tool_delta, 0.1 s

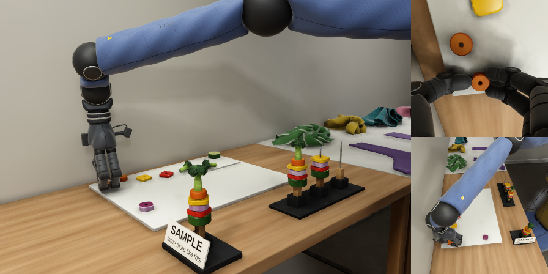R -284 338 957, 1 100 -2, 47 -2 -88, 20, tips 0 -23 157, 15 19 159, -15 20 159. Camera 349, -1 21 98, 100 4 0

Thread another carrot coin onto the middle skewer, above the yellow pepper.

R500501502500500500484t500505499i500496499m500495498
